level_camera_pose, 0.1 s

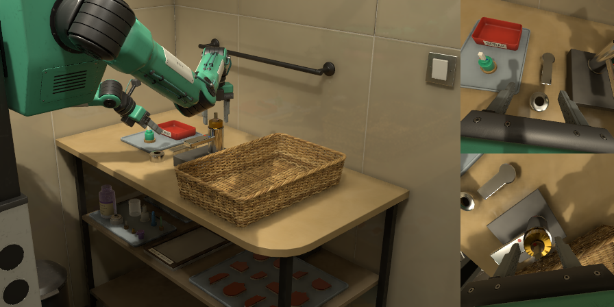R -48 610 1860, 0 100 0, 95 0 33, 62. L -273 654 1902, 53 71 47, 67 -1 -74, 76. Base. Camera 771, 0 37 93, 100 0 0
R488653715500600500595500533062 L432663725553571547567499426076 B500500500

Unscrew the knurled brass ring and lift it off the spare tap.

R488655715500600499597500524062
